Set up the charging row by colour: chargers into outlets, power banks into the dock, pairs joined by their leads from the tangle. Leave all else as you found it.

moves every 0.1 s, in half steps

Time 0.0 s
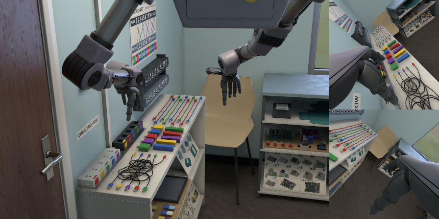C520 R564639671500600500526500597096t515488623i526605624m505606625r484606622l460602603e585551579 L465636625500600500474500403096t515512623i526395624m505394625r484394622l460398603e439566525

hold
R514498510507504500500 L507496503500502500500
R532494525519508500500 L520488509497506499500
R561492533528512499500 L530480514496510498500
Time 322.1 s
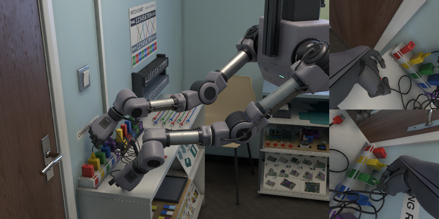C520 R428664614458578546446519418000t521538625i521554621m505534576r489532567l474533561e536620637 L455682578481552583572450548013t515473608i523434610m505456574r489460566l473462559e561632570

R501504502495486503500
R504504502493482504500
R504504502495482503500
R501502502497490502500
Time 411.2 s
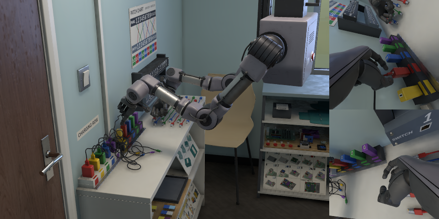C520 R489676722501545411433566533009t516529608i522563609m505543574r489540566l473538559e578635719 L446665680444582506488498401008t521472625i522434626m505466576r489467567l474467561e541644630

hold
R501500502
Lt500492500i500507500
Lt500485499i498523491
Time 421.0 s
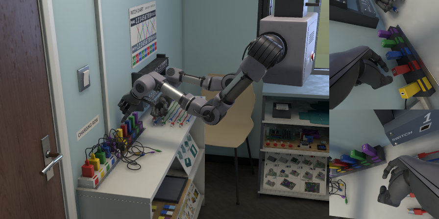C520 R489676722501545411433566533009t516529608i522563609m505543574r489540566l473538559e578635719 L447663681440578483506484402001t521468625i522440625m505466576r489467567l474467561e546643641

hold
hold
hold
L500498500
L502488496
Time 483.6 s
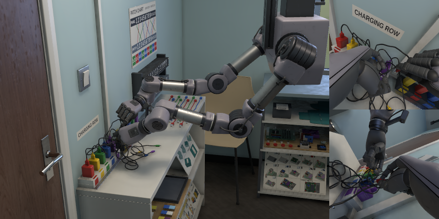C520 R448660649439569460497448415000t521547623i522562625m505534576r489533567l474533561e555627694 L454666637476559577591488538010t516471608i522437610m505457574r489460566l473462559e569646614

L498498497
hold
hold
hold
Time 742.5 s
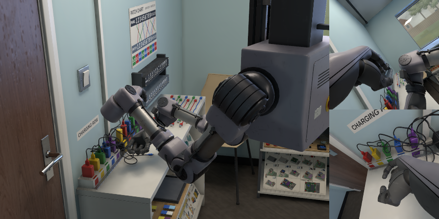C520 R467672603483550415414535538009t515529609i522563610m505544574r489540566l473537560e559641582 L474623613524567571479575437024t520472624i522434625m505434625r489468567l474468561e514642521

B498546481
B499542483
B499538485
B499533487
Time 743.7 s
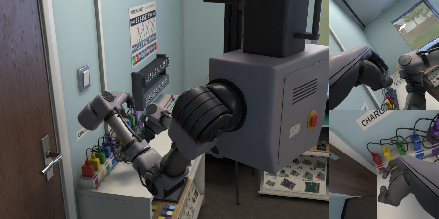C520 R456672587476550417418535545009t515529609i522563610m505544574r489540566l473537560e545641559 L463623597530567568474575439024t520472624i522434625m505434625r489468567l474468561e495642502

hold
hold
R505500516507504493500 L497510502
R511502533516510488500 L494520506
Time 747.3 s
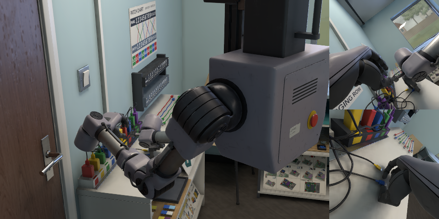C520 R481695648499600503508497600009t515529609i522563610m505544574r489540566l473537560e537630567 L456645604530567568474575439024t520472624i522434625m505434625r489468567l474468561e488641500

Rt501500500
hold
Rt500501500i500498499
Rt500504500i500495499
hold
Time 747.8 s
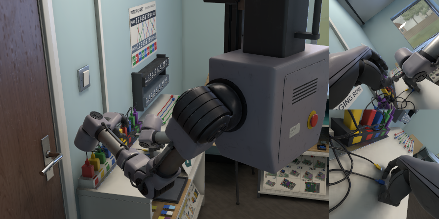C520 R481695648499600503508497600008t516530608i522562610m505544574r489540566l473537560e537630567 L456645604530567568474575439024t520472624i522434625m505434625r489468567l474468561e488641500

Ri500495500
Rt500502500i500496500
Rt500502500i500496500
Rt500498500i500499500
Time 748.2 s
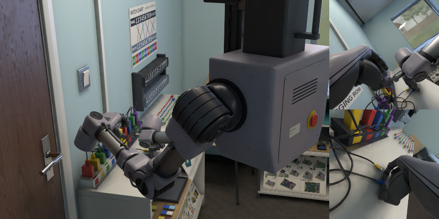C520 R481695648499600503508497600001t516534608i522557609m505544574r489540566l473537560e537630567 L456645604530567568474575439024t520472624i522434625m505434625r489468567l474468561e488641500

Rt500501500i500498499m500500499r500500499l500500499
Rt501502499i500497498m500500497r500500497l500500497
hold
Rt501504499i500496499m500500497r500500497l500500497
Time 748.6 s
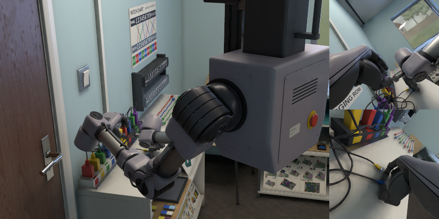C520 R481695648499600503508497600001t516534608i522555609m505544572r489540564l473537557e537630567 L456645604530567568474575439024t520472624i522434625m505434625r489468567l474468561e488641500

Rt500504499m500500497r500500497l500500498
Rm500500497r500500497l500500498
R500500500t500504499i500496498m500500497r500500497l500501498
R500492500m500500497r500501497 L505502497
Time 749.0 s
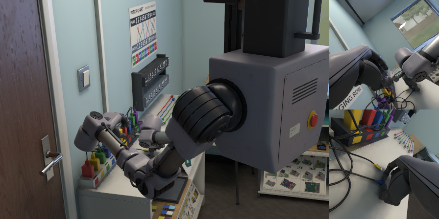C520 R481695648499600503508497600000t515534608i522555610m505544568r489540560l473538554e537630567 L456645604530567568474575439024t520472624i522434625m505434625r489468567l474468561e488641500

R499482498 L511504495502498499500
R499472498499500498500m500501497l500501499 L515504493502496496500
R499466494497498499500r500501499 L516504492502496496500
R496460482491494501500 L515504490504498495500
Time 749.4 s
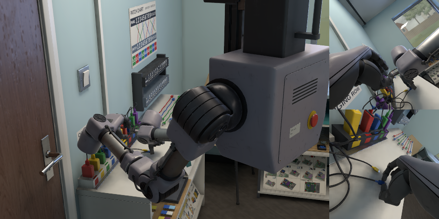C520 R481690647500600502508498600001t515534608i522555610m505545565r488541558l473539553e538631566 L458646602530565570476576439024t520472624i522434625m505434625r489468567l474468561e491643498

R495460465486490500500 L515504490504498495500
R492462450481486500500 L515504490503496498500
R493464443478482502500 L514502491503496498500
R494470449478482502500 L514502491502498496500
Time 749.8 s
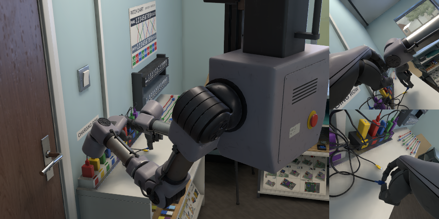C520 R479682637499599490498510599001t515534608i522555610m505545564r488542557l473539553e538635560 L462647601530563572479578441024t520472624i522434625m505434625r489468567l474468561e496646496

R495476458482484502500 L512502493502498496500
R496486474
L502500499
hold
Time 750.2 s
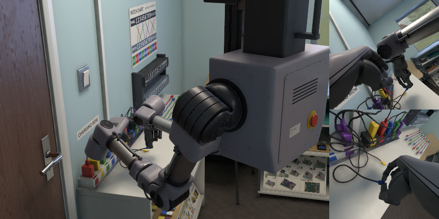C520 R479679631499598482491518598001t515534608i522555610m505545564r488542557l473539553e538636558 L463647600530561573481579441024t520472624i522434625m505434625r489468567l474468561e498647495

R499500503498500501500
hold
hold
B500499500
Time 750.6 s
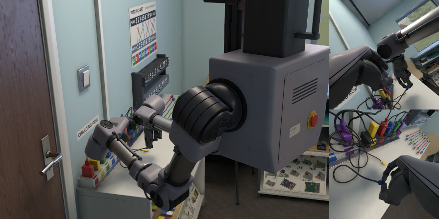C520 R479679631499598481491519598001t515534608i522555610m505545564r488542557l473539553e538635558 L463647600530561573481579441024t520472624i522434625m505434625r489468567l474468561e498647495

B500494502
B501484506
B502471510
R504498507 B502459513
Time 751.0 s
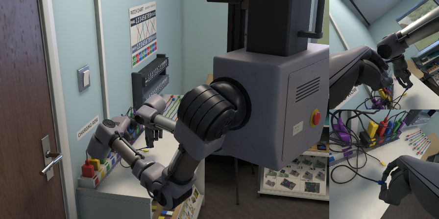C520 R480679634499598481489519598001t515534608i522555610m505545564r488542557l473539553e541635562 L465647602529562573482579441024t520472624i522434625m505434625r489468567l474468561e502647499

B503449517
B503442520
B504437522
B504435522
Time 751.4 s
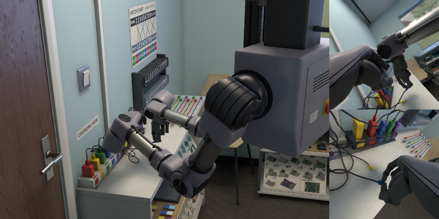C520 R488679648500598481484518597001t515534608i522555610m505545564r488542557l473539553e552635579 L474647615525561575485579440024t520472624i522434625m505434625r489468567l474468561e516647513

B504433523
B504434523
B504438521
B503446518
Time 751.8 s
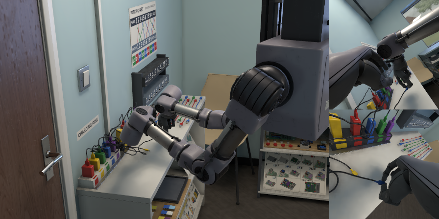C520 R495679664502598481478518596001t515534608i522555610m505545564r488542557l473539553e564635600 L484647631520561576490579440024t520472624i522434625m505434625r489468567l474468561e532647532

B503453516
B502462514
B501475509
B500486505
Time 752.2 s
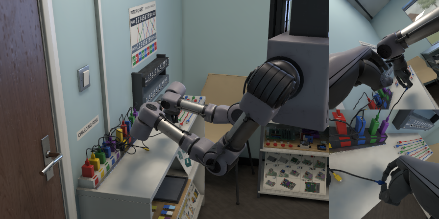C520 R499678674502598482474518595001t515534608i522555610m505545564r488542557l473539553e570635612 L489647640517561577492579439024t520472624i522434625m505434625r489468567l474468561e541647543

hold
hold
hold
hold
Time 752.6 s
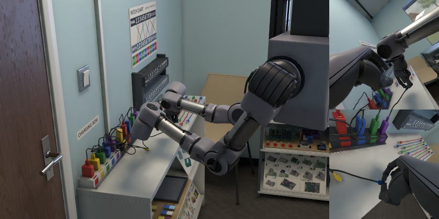C520 R499679674502598481474519595001t515534608i522555610m505545564r488542557l473539553e570635613 L489647640517561577492579439024t520472624i522434625m505434625r489468567l474468561e542647544

hold
hold
hold
R491494496497496499500 L491506508502496496500
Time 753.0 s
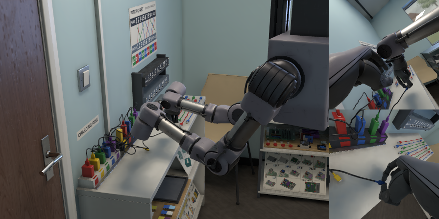C520 R499679674502598481474519595001t515534608i522555610m505545564r488542557l473539553e570635613 L489647640517561577492579439024t520472624i522434625m505434625r489468567l474468561e542647544

R481488493494492501500 L481512519507490493500
R471480488491486501500 L472516527511486491500
R464478485489482502500 L467520530511484488500
R452468480485478502500 L466522528513482487500
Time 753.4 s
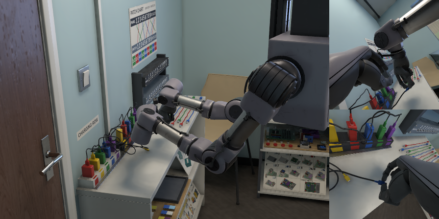C520 R493675672504597476465524591001t515534608i522555610m505545564r488542557l473539553e567631615 L484650646514555582503583444024t520472624i522434625m505434625r489468567l474468561e539646544

R445462476482474502500 L468522527511482488500
R446460475483474503500 L472518523508484490500
R456466478486478504500 L476516518506488491500
R474480485489486502500 L486512509
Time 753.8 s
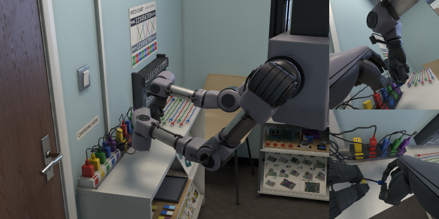C520 R483667666507594466449533580001t515534608i522555610m505545564r488542557l473539553e560621619 L477654651509548587515586451024t520472624i522434625m505434625r489468567l474468561e536644545

hold
R500500500t502504499l500501499
hold
hold
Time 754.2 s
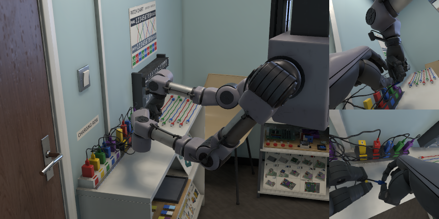C520 R482666665508593464447535578001t516534608i522555610m505545564r488542557l472540552e559619620 L477654651508548587516586451024t520472624i522434625m505434625r489468567l474468561e535644545

hold
Rt501505498i500495498
R500500500
hold
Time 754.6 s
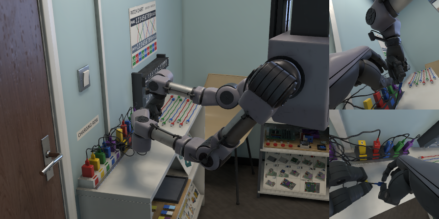C520 R482666665508593464447534578000t516534609i522554610m505545564r488542557l472540552e559619620 L477654651508548587516586451024t520472624i522434625m505434625r489468567l474468561e535644545

hold
hold
hold
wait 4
R499500498497504502500 L497504499499500487500
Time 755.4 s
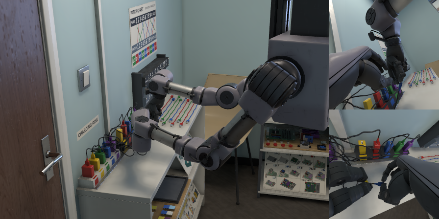C520 R482666665508593464447534578000t516534609i522554610m505545564r488542557l472540552e559619620 L477654651508548587516586451024t520472624i522434625m505434625r489468567l474468561e535644545

R500502496490506504500 L493510497497500473500
R500502496489508505500 L491514496496500467500
R500502496488508503500 L492514498496500467500
R499500494488508503500 L492514498496500467500
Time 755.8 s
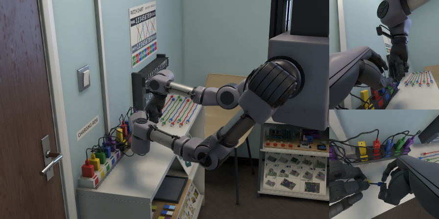C520 R481667664503590457450539578000t516534609i522554610m505545564r488542557l472540552e560619621 L476657651519547586534579449024t520472624i522434625m505434625r489468567l474468561e534643545

R499500494489508505500 L491514496496500467500
R499502494489508505500 L491514496494500468500
R499502494488508503500 L492514495494500468500
R500502496488508503500 L493514497496500467500
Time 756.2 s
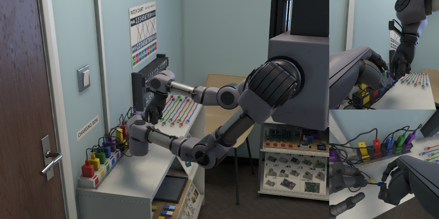C520 R481667663499587451453543577000t516534609i522554610m505545564r488542557l472540552e561620622 L475659650528545585549569447024t520472624i522434625m505434625r489468567l474468561e532642545

R500502496489508505500 L492516498496500467500
R501502494489508505500 L492516498496500467500
R499502494488508503500 L493514497497500469500
R499500494488508503500t500505498 L493514497497500469500
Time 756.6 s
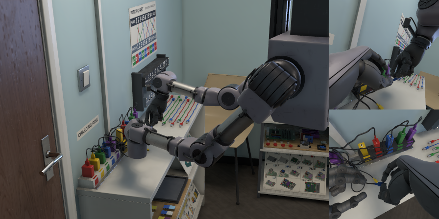C520 R480667661493582443457549576000t516534609i522554610m505545564r488542557l472540552e562621623 L474663649540538584566552445024t520472624i522434625m505434625r489468567l474468561e530641545

R499500494489508505500 L492514498495500470500
L494510499497500481500
L499504498499500494500
hold
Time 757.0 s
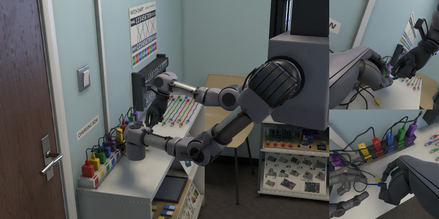C520 R480667660489578439459552575000t515534609i522554610m505545564r488542557l472540552e562622623 L473664649545533583572541444024t520472624i522434625m505434625r489468567l474468561e528640545

hold
L505504508504492502500
L511508514508484502500
L516512518511480503500
